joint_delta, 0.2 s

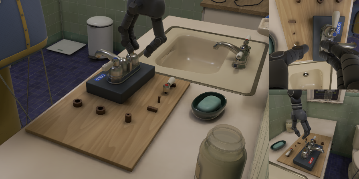R joints 125 13 -112 108 -65 33 7, 640 72 169, -10 1 -99, -99 5 10, 27, tips 0 -26 176, 15 24 178, -15 24 178. Torso joints 540. Camera 1051 -683 543, -42 74 -52, 86 51 3

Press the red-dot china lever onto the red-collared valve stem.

R497455461436521504346501t500500500i500500500m500501500
